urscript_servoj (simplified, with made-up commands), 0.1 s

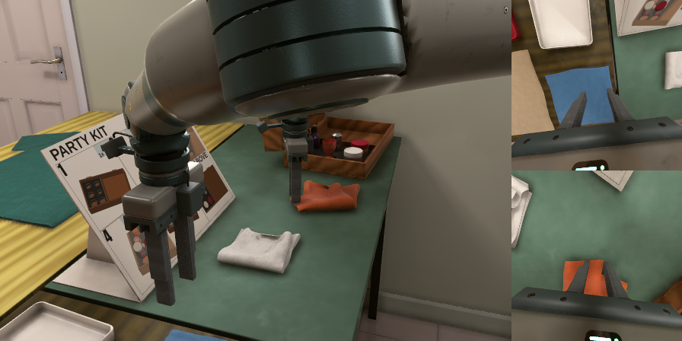R joints 58 36 -78 96 64 -85 34, 583 -195 18, -1 0 -100, 42 -91 0, 35. L joints 99 59 -118 104 89 -69 46, 568 395 151, 0 0 -100, 2 -100 0, 50. Torso joints 794. Base. Camera 240 854 558, 37 -84 -39, -92 -39 -3
right: servoj([1.0073, 0.6295, -1.3602, 1.6841, 1.1125, -1.4907, 0.5919])
right: rq_move(186)
left: servoj([1.7290, 1.0225, -2.0651, 1.8194, 1.5589, -1.2034, 0.8001])
left: rq_move(155)
set_torso([0.794])
set_base([0.000, 0.000, 0.0000])

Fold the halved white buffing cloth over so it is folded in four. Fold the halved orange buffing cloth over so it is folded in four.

right: servoj([1.0125, 0.6296, -1.3814, 1.6755, 1.1120, -1.4699, 0.5937])
left: servoj([1.7297, 1.0220, -2.0647, 1.8183, 1.5604, -1.2046, 0.7993])
set_base([0.000, 0.000, 0.0002])
